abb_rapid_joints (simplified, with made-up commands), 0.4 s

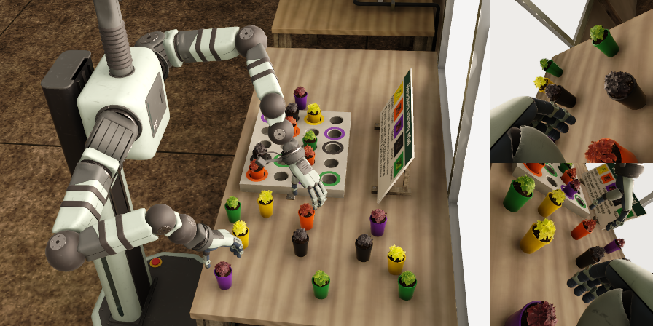R joints 148 109 38 128 69 -2 -108, 349 -324 110, 0 0 -100, 71 70 0, 66, tips 12 0 104, 18 78 106, 3 79 106, -11 78 102. L joints 102 2 64 82 40 11 -46, 541 -94 110, 0 0 -100, -79 61 0, 65, tips 12 0 104, 18 -78 105, 3 -78 105, -11 -79 102. Torso joints 743. Base. Camera 692 -1399 1370, -18 74 -65, 98 17 -8
T_ROB_R: MoveAbsJ [148.4,108.8,38.2,128.4,68.7,-2.0,-108.3], v10, fine, tool0;
T_ROB_R: g_MoveTo 66.0;
T_ROB_R: Set_thumb [12.4,-0.2,104.4];
T_ROB_R: Set_index [17.9,78.2,105.6];
T_ROB_R: Set_middle [3.2,78.5,105.5];
T_ROB_R: Set_ring [-10.6,78.5,102.1];
T_ROB_L: MoveAbsJ [102.3,2.2,64.4,82.2,39.8,10.8,-45.9], v10, fine, tool0;
T_ROB_L: g_MoveTo 65.4;
T_ROB_L: Set_thumb [12.3,-0.3,104.2];
T_ROB_L: Set_index [17.7,-78.3,105.5];
T_ROB_L: Set_middle [3.3,-78.3,105.5];
T_ROB_L: Set_ring [-10.6,-78.8,102.0];
Set_torso [743.3];
Set_base [0.0,0.0,0.0];

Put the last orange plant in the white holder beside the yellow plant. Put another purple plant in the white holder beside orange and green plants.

T_ROB_R: MoveAbsJ [146.3,110.1,29.2,124.5,60.2,2.2,-116.1], v150, fine, tool0;
T_ROB_R: g_MoveTo 66.2;
T_ROB_R: Set_thumb [12.5,-0.1,104.4];
T_ROB_R: Set_index [17.8,78.8,105.5];
T_ROB_R: Set_middle [3.2,78.7,105.5];
T_ROB_R: Set_ring [-10.6,78.7,102.1];
T_ROB_L: MoveAbsJ [97.0,0.9,60.5,79.5,34.8,13.5,-48.1], v150, fine, tool0;
T_ROB_L: Set_thumb [12.2,-0.6,104.2];
T_ROB_L: Set_index [17.7,-78.5,105.4];
T_ROB_L: Set_middle [3.3,-78.5,105.5];
T_ROB_L: Set_ring [-10.5,-78.4,101.8];
